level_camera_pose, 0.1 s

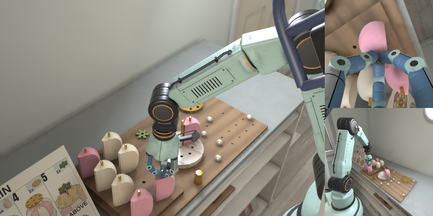R 19 828 694, 0 100 0, -22 0 -98, 2, tips 0 -10 146, 7 5 146, -8 5 146. Base. Camera 970, 1 65 76, 100 -2 0
R505707424500600500478500402002t500500500i500500500m500500500 B500500500

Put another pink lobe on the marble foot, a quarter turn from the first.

R505705424500600500478500402000t500509496i489493494m510494494
